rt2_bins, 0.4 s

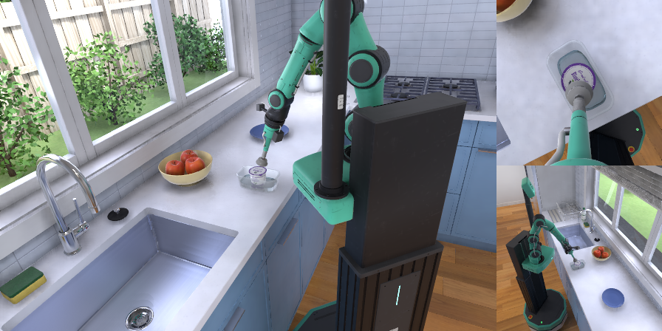R 349 229 1025, 26 21 -94, 33 -94 -12, 40. Camera -718 571 1632, 85 -23 -48, -31 -95 -9

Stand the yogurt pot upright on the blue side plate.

0 133 132 118 119 137 128 0
